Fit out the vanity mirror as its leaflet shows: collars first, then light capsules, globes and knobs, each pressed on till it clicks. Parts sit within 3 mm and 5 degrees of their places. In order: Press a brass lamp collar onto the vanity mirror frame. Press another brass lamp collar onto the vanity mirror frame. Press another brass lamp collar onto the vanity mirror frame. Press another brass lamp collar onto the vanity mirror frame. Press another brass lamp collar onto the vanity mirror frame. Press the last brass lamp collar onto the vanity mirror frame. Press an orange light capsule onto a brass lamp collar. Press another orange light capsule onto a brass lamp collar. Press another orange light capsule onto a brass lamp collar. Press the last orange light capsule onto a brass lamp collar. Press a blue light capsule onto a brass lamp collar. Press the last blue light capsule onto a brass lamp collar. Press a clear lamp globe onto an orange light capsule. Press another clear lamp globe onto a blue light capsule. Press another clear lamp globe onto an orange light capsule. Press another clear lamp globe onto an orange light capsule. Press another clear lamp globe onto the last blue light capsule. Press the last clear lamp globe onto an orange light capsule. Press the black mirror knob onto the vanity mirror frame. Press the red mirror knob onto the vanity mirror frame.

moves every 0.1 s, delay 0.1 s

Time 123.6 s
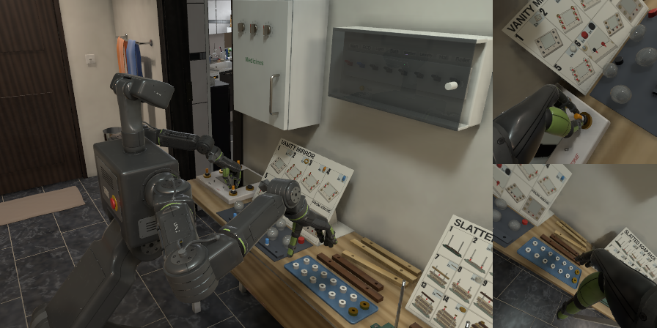C522 R545652481500600500583500555096t515488623i521606624m504606625r487607622l472604602e476621412 L488688649505600500402505483001t515465624i516442626m507455565r490458557l478460552e387633658

L499504500
hold
L500503500
L500500500
L500498500
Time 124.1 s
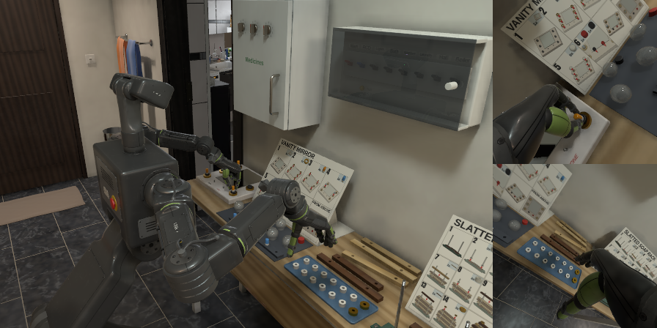C522 R544652481500600500583500555096t515488623i521606624m504606625r487607622l472604602e476621412 L488688649505600500402505483001t515465624i516443626m507455565r490458557l478460552e387633658

L500498500
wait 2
L500499500t501495499i501505498
L500500500t500499500i500501500
Lt500502500i500498500
Lt500504500i499496500
Lt500506499i499492499m500500502r500500502l500500502
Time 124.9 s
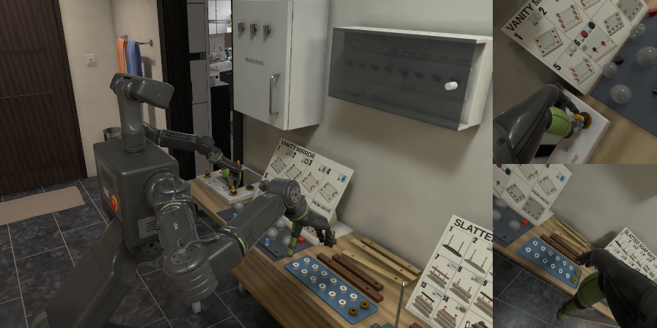C522 R545652481500600500583500555096t515488623i521606624m504606625r487607622l472604602e476621412 L488688649505600500402505483005t514468625i516441626m507455565r490458557l478460552e387633658

Li499494499m500501505l500501504
L499500500t501501500i500497500m500500504r500501506l500501503
L499497500500500501500t500499500m499499504r500501504l501501505
L500490500500500504500i500501500m499499503r500500503
L501484497500499504500t500499500r500500502l500500503e507489502
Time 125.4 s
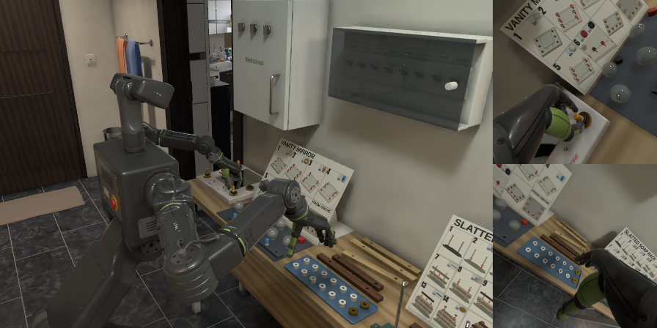C522 R544652482500600500583500555096t515488623i521606624m504606625r487607622l472604602e476621412 L488686649502600500401502483011t515471624i515435626m506455570r490459563l479461558e388632658

L501481488500497503500m500500502r500500502e506490502
L501483476500495501500l500500501
L502489462500494500500m500500502r500500502
L503494452500493500500r500501501
L503498449500493500500m500501501r500501501
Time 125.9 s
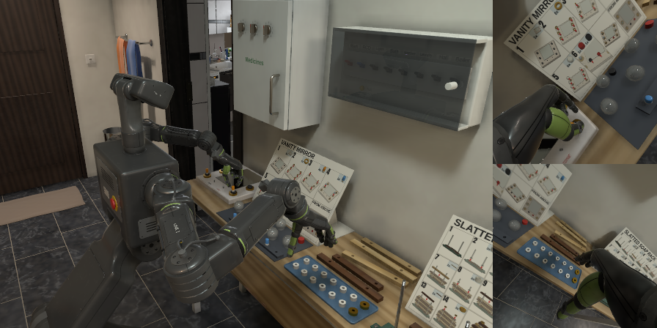C522 R544652481500600500583500555096t515488623i521606624m504606625r487607622l472604602e476621412 L489679633500600500403500474010t515471624i515436626m506455573r490459566l479461559e395630658

L503500450500494500500m500501501
L502502450500494500500
L502505453500493500500e541508491
L502511459500494501500e539510489
L501515469500495501500e531511489
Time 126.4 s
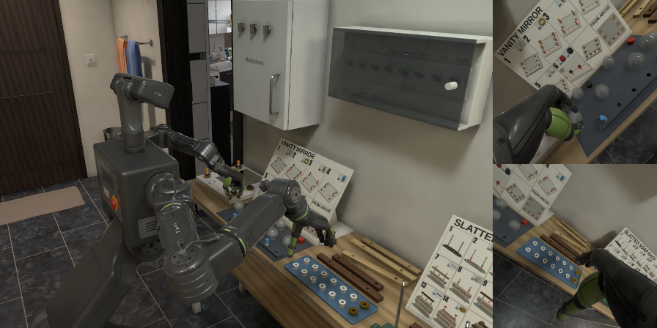C522 R545652481500600500583500555096t515488623i521606624m504606625r487607622l472604602e476621412 L491682607500600500407500463009t515471624i515436626m506456574r490460566l479461559e415635655

L500516482
L499512494
L499506499
hold
hold
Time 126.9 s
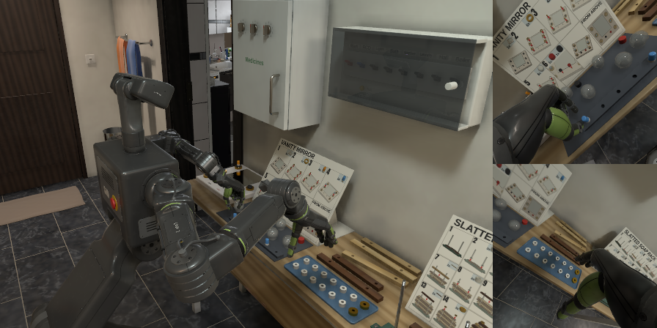C522 R545652481500600500583500555096t515488623i521606624m504606625r487607622l472604602e476621412 L491687602500600500408500460009t515471624i515436626m506456574r490460566l479461559e419639652

L500507501
L500515501
L499517501
L499514501
L499510500
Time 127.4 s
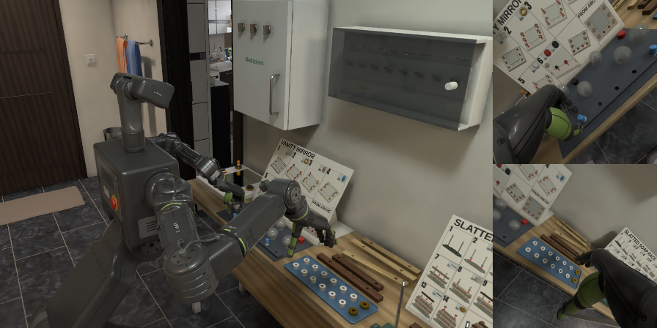C522 R545652481500600500583500555096t515488623i521606624m504606625r487607622l472604602e476621412 L491694602499600500408500461009t515471624i515436626m506456574r490460566l479461559e419643652

L500506500
hold
hold
Lt500496500i500505500
hold
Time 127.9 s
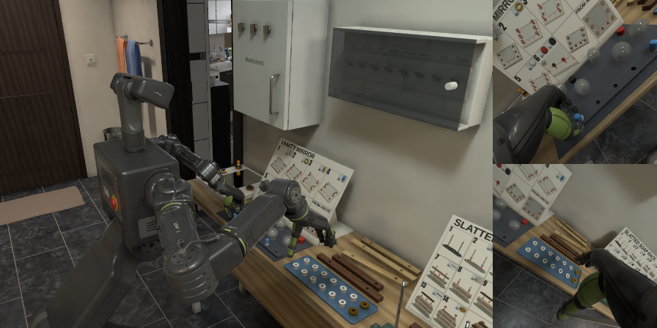C522 R545652481500600500583500555096t515488623i521606624m504606625r487607622l472604602e476621412 L491696602499600500408500461008t515470624i515437626m506456574r490460566l479461559e419644651

Lt500496500i501506500
Lt500496500i501506500
Lt500496500i501506500
L499500501t500497499i500504498
Lt501493498i501508497m500500497r500500498l500500498
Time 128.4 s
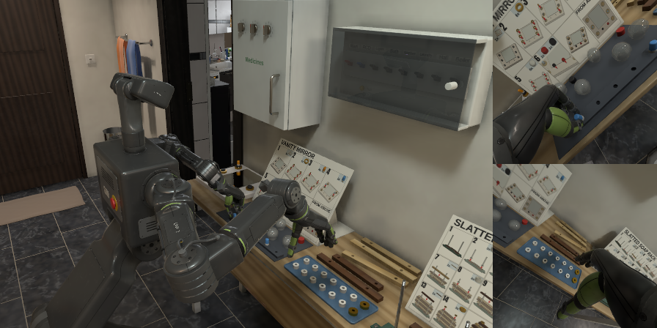C522 R545652481500600500583500555096t515488623i521606624m504606625r487607622l472604602e476621412 L491695602500600500408500461002t515467625i516442626m506456574r490460566l479461559e419643651

Lt501492497r500500497l501500497
Lt501491497i501508497m500500497r500500497
Lm500500497r500500497l501499497
Lt501492498m500500497r500500497
Lm500500497r500500497l500500498
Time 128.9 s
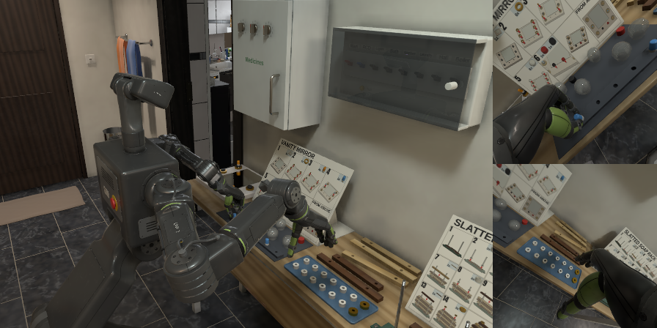C522 R545652481500600500583500555096t515488623i521606624m504606625r487607622l472604602e476621412 L491696602500600500408500461001t515466624i516443625m506456569r490460561l479460555e418644651

Lm500500497r500500497l500500498
L499498500
L499493500m500500497r500499498l500499498
L500486501
L499477501
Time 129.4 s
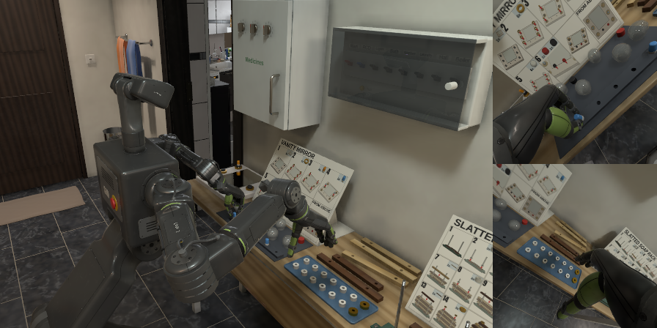C522 R545652481500600500583500555096t515488623i521606624m504606625r487607622l472604602e476621412 L491693602500600500408500461002t515466624i516443625m506456565r491459558l479459552e419642652

L499468502m500499498r499499499l500499499e502481505
L498464509e496478507
L496467519e486479509
L494476534r500498499e472483511
L492487546e461488511
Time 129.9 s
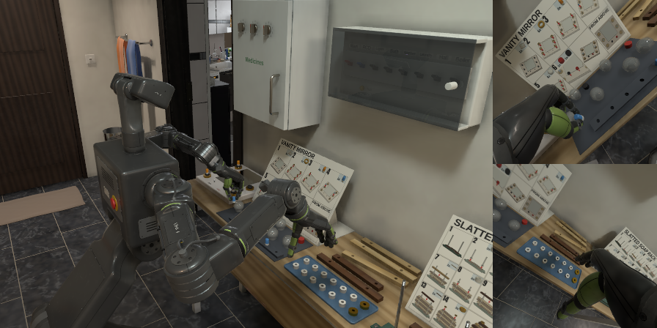C522 R545652481500600500583500555096t515488623i521606624m504606625r487607622l472604602e476621412 L490677610500600500408500461002t515466624i516443625m506455563r490458557l478458551e413632656

L491494553e455491510
L491498553e459493506
L491499553500499499500
L491499553
L490500554500499500500
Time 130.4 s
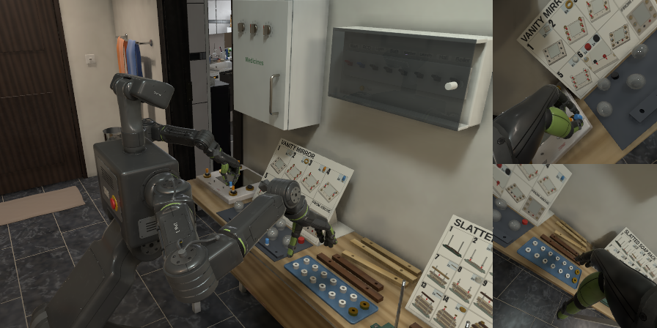C522 R545652481500600500583500555096t515488623i521606624m504606625r487607622l472604602e476621412 L485675639500600500408500460002t515466624i516443625m506455563r490457556l478458551e391629658

L491500554
L491500554
L491500554
L491499554
L491499554500499500500e492497499
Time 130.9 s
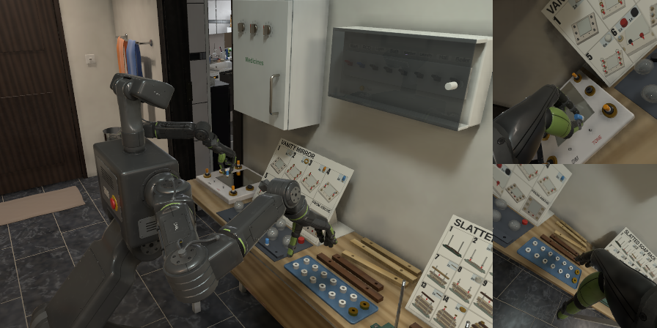C522 R545652482500600500583500555096t515488623i521606624m504606625r487607622l472604602e476621412 L480675668500600500409500460002t515466624i516443625m506455563r490457556l478458551e381628658

L490500553e498496500
L490500554
L491500553
L492503552
L492509548501499499500
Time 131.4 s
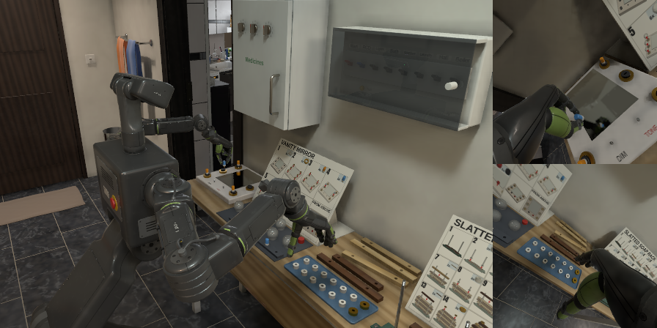C522 R544652482500600500583500555096t515488623i521606624m504606625r487607622l472604602e476621412 L475676697500600499409499459002t515466624i516443625m506455563r490457556l478458551e384628658

L493514540
L495516525
L498515511
L500508503
hold
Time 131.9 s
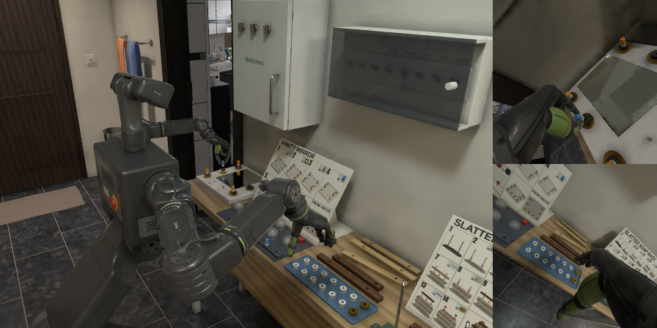C522 R545652482500600500583500555096t515488623i521606624m504606625r487607622l472604602e476621412 L473684709500600500409500458002t515466624i516443625m506455563r490457556l478458551e388631658

hold
L499499499
hold
L499500500
L500502500
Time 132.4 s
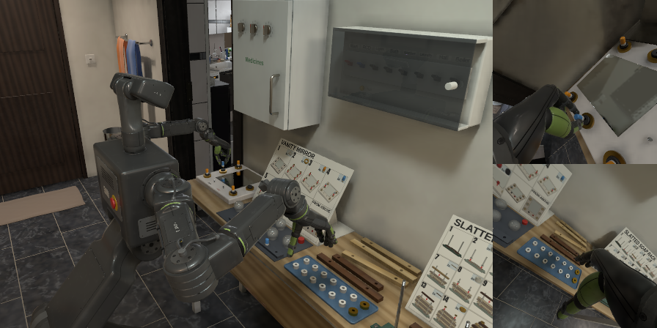C522 R545652482500600500583500555096t515488623i521606624m504606625r487607622l472604602e476621412 L473684709500600500409500458002t515466624i516443625m506455563r490457556l478458551e388631658

L501504500
L500504500
L500503500
L499502500
L500502500
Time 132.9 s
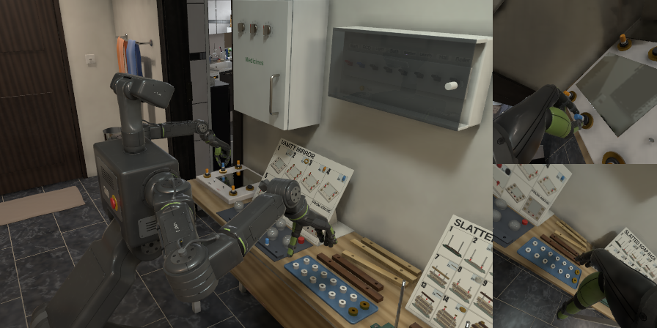C522 R545652482500600500583500555096t515488623i521606624m504606625r487607622l472604602e476621412 L473686709500600500409500458002t515466624i516443625m506455563r490457556l478458551e389632658

L499502500
L500502499
hold
hold
hold
L499501500
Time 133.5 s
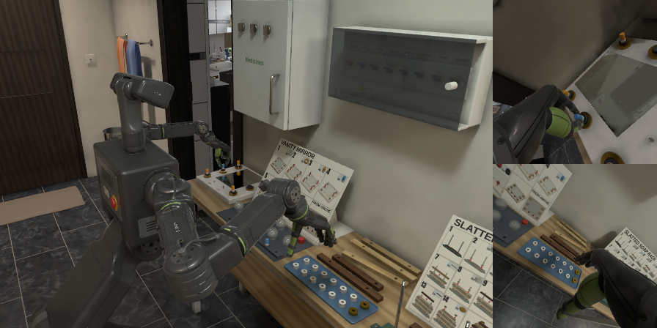C522 R545652482500600500583500555096t515488623i521606624m504606625r487607622l472604602e476621412 L473687709500600500409500458002t515466624i516443625m506455563r490457556l478458551e389632658

L499504500
L500504500
L500504500500500501500
hold
hold
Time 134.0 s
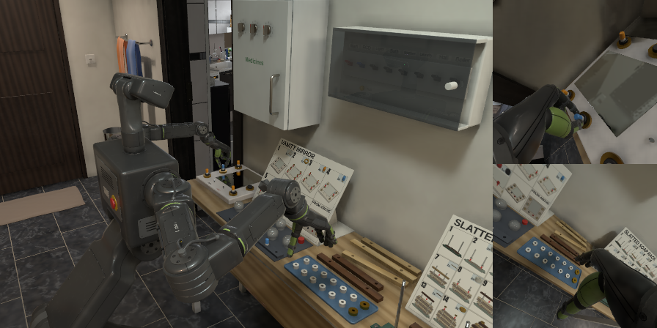C522 R544652481500600500583500555096t515488623i521606624m504606625r487607622l472604602e476621412 L473688709500600500409500458002t515466624i516443625m506455563r490457556l478458551e389633658

L499500500
L499498500
L499498500t502491497i501507498
hold
L500498500
hold
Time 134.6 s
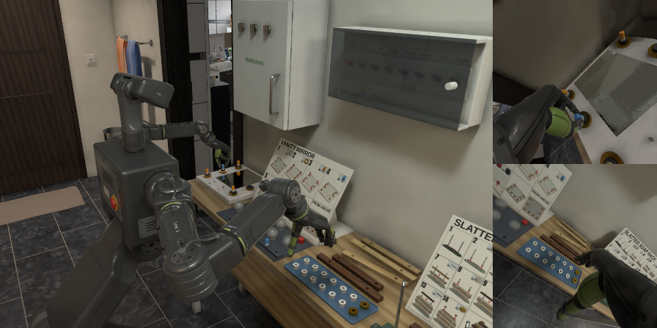C522 R545652482500600500583500555096t515488623i521606624m504606625r487607622l472604602e476621412 L473688709500600500409500458002t515466624i516443625m506455563r490457556l478458551e389633658

Lt501494498i501506498
L500499500t500498500i500502500
L500500500t500501500i500499500
Lt500503500i499496500
Lt500503500i499495500
hold
Lt500501500i500497500m500500502r500501502l500501502
L499498500m500501506r500502506l500501503
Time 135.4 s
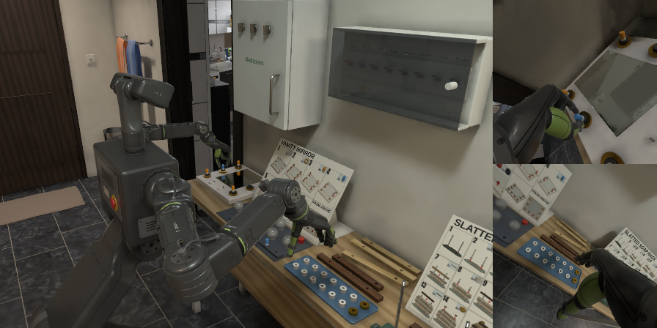C522 R545652482500600500583500555096t515488623i521606624m504606625r487607622l472604602e476621412 L473688709500600500409500458008t515470624i515438626m506455563r490457556l478459551e389633658

L499491500m500501504r500501504l501503504
L500483498t500501500i500499500m500501506l501501505e497490501
L504480487m500501505r500500502
L507482474m500500505l500500503
L511488461r500500502
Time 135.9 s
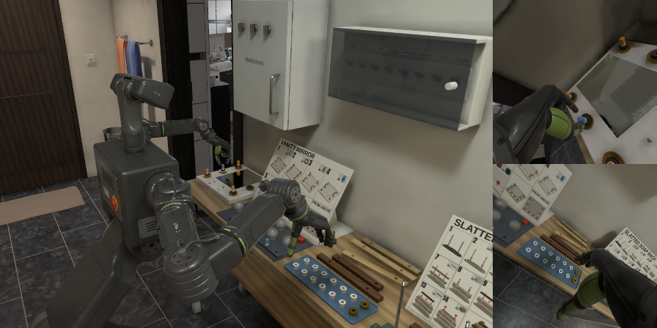C522 R544652482500600500583500555096t515488623i521606624m504606625r487607622l472604602e476621412 L474681706500600500409500458009t515471624i516436626m507457572r490459562l479461558e387629658

L514494452m500500502r500500502l500500502
L515497448500499500500r500500502
L516499447
L516500447r500501501
L516500448r500501501
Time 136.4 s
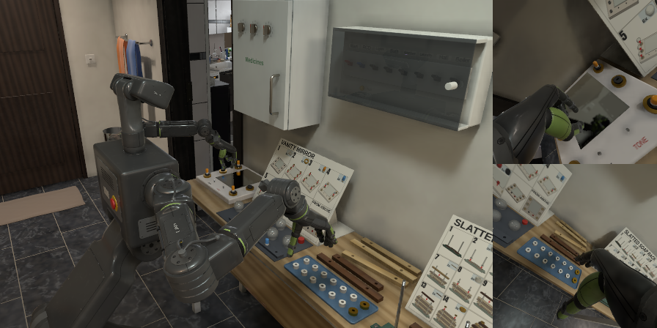C522 R545652482500600500583500555096t515488623i521606624m504606625r487607622l472604602e476621412 L482679679500600501410500457009t515471624i516436626m507457574r490459565l478461560e385629658

L516499448499499500500e515499501
L516499448
L516499448
L516500448
L516499448
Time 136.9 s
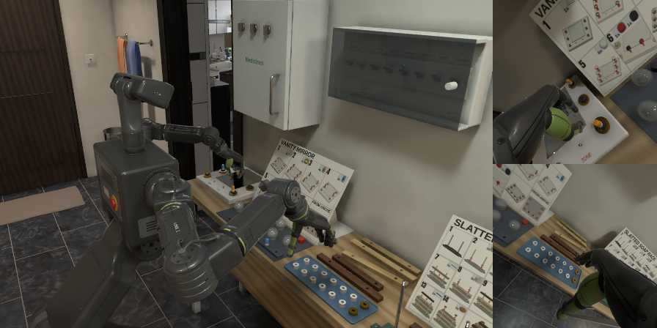C522 R545652482500600500583500555096t515488623i521606624m504606625r487607622l472604602e476621412 L491679651500600500410500456009t515471624i516436626m507457574r490460566l478461560e396630658

L515499448500499500500e535504496
L515500449e538502494
L516500448e541504491
L516499448e543504488
L515499449499499500500e543505485
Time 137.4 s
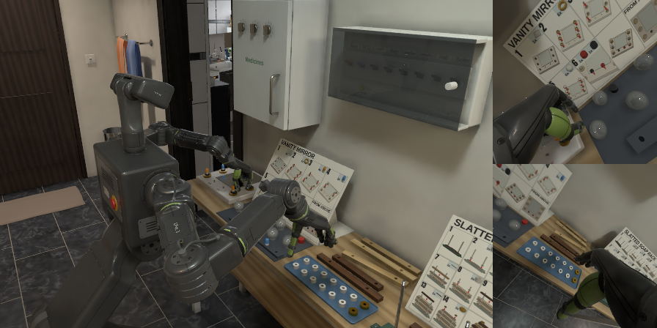C522 R545652481500600500583500555096t515488623i521606624m504606625r487607622l472604602e476621412 L501679622500600501411500455009t515471624i516436626m507457574r490460566l478461560e417632654

L515499449e545503481
L515500448
L515499449
L515499450500499500500
L515499449
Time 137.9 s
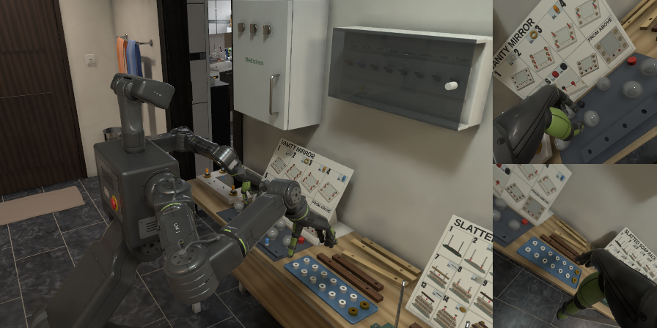C522 R545652481500600500583500555096t515488623i521606624m504606625r487607622l472604602e476621412 L510679594500600500411500454009t515471624i516436626m507457574r490460566l478461560e441635641

L515500448e539500464
L515500448
L515502449
L513508455500499500500
L510513462
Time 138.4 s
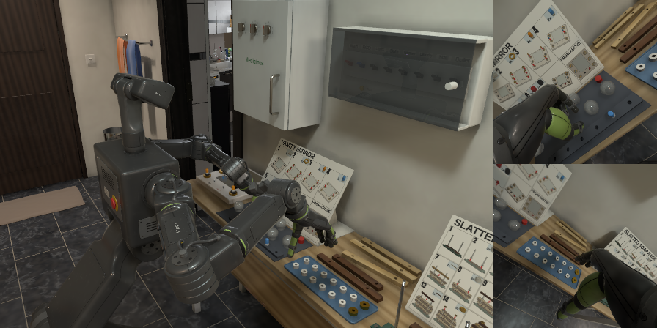C522 R545652481500600500583500555096t515488623i521606624m504606625r487607622l472604602e477621412 L519680566500600500412500453009t515471624i516436626m507457574r490460566l478461560e460637620

L506515476
L502514490e504506489
L500508498e501502497
Le501500498
hold
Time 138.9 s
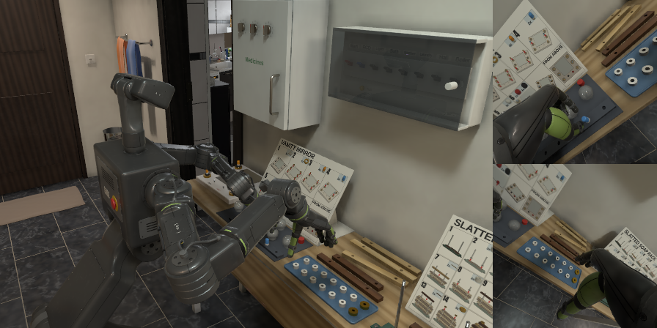C522 R545652482500600500583500555096t515488623i521606624m504606625r487607622l472604602e477621412 L521687557499600500412500453009t515471624i516436626m507457574r490460566l478461560e463640614

L499499500
L499501500
L499508501
L500514502
L499516502
L499514501
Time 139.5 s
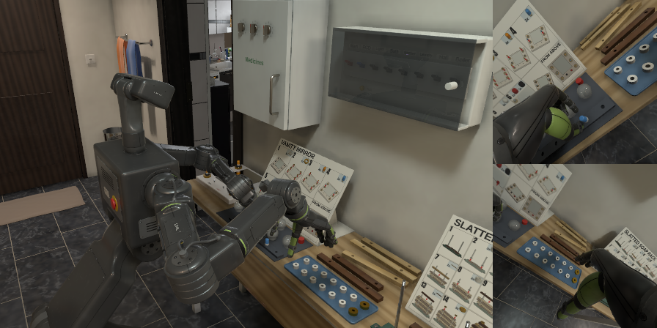C522 R545652481500600500583500555096t515488623i521606624m504606625r487607622l472604602e477621412 L521691557499600500412500453009t515471624i516436626m507457574r490460566l478461560e462643613

L499509500
L499506500
L499503500
hold
hold
